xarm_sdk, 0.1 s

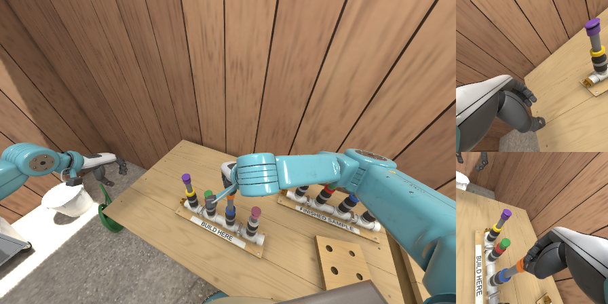R 379 -65 299, 1 1 -100, 99 10 1, 0, tips 14 38 123, 21 49 123, 4 50 123. L 528 325 258, 2 0 -100, -89 46 -1, 36, tips 15 -21 125, 21 -72 126, 4 -73 126. Base. Camera 119 -14 701, 72 -13 -68, -17 -98 0
right.set_servo_cartesian([379.1, -64.7, 299.4, 179.5, -0.6, 95.9])
right.set_gripper_position(0)
right.move_thumb(13.9, 37.8, 123.1)
right.move_index(20.8, 48.6, 122.7)
right.move_middle(4.2, 49.9, 122.7)
left.set_servo_cartesian([528.3, 324.6, 257.6, -179.2, 0.4, -117.6])
left.set_gripper_position(323)
left.move_thumb(14.9, -21.0, 124.6)
left.move_index(20.7, -72.4, 125.5)
left.move_middle(4.1, -72.5, 125.6)
base.move(0.0, 0.0, 0.0)

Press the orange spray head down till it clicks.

right.set_servo_cartesian([379.5, -67.0, 298.4, 180.2, -0.1, 95.9])
right.move_thumb(15.3, 41.2, 122.6)
right.move_index(21.1, 51.6, 124.1)
right.move_middle(4.7, 52.1, 124.9)
left.set_servo_cartesian([530.4, 324.6, 257.4, -179.2, 0.4, -117.6])
left.set_gripper_position(321)
left.move_thumb(15.1, -21.2, 124.7)
left.move_index(20.7, -72.5, 125.5)
left.move_middle(4.2, -72.6, 125.6)
base.move(0.1, 0.1, 0.0)
